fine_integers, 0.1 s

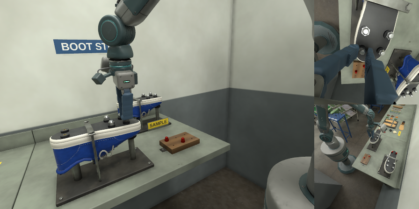R 546 175 201, 17 -6 -98, 94 -29 18, 20. Camera 88 420 353, 74 -63 -25, -66 -75 -7
54580,17460,20051,24103,17692,1533,2047

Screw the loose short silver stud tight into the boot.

54619,17933,20058,18978,23264,2354,2047
